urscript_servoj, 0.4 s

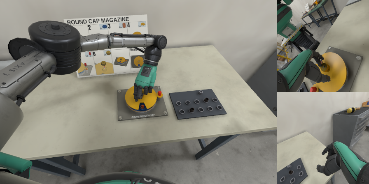R joints 34 105 -63 116 18 -7 133, 455 -406 149, 41 57 -71, 81 -58 1, 25, tips 15 19 124, 15 75 126, 6 43 74, -10 40 66, -21 39 59. L joints 86 13 -105 58 114 -104 -146, 453 96 77, 0 1 -100, 98 -18 0, 50, tips 14 -9 127, 19 -88 128, 5 -60 114, -10 -41 59, -21 -41 53. Torso joints 340. Base. Head 13 49. Camera 93 18 532, 61 15 -78, 23 -97 -1
servoj([0.5986, 1.8247, -1.0962, 2.0254, 0.3109, -0.1205, 2.3298]) # right
rq_move(189) # right
set_thumb([0.015, 0.019, 0.124]) # right
set_index([0.015, 0.075, 0.126]) # right
set_middle([0.006, 0.043, 0.074]) # right
set_ring([-0.010, 0.040, 0.066]) # right
set_little([-0.021, 0.039, 0.059]) # right
servoj([1.5086, 0.2340, -1.8383, 1.0113, 1.9963, -1.8195, -2.5450]) # left
rq_move(122) # left
set_thumb([0.014, -0.009, 0.127]) # left
set_index([0.019, -0.088, 0.128]) # left
set_middle([0.005, -0.060, 0.114]) # left
set_ring([-0.010, -0.041, 0.059]) # left
set_little([-0.021, -0.041, 0.053]) # left
set_torso([0.340])
set_base([0.000, 0.000, 0.0000])
set_head([0.2349, 0.8479])

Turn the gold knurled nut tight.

servoj([0.6004, 1.8251, -1.0981, 2.0258, 0.3099, -0.1200, 2.3306]) # right
set_index([0.015, 0.074, 0.126]) # right
set_ring([-0.010, 0.040, 0.065]) # right
servoj([1.5084, 0.2340, -1.8384, 1.0125, 1.9958, -1.8188, -2.5442]) # left
rq_move(0) # left
set_thumb([0.015, 0.012, 0.123]) # left
set_index([0.024, -0.106, 0.125]) # left
set_middle([0.006, -0.107, 0.126]) # left
set_ring([-0.010, -0.041, 0.064]) # left
set_little([-0.021, -0.039, 0.059]) # left
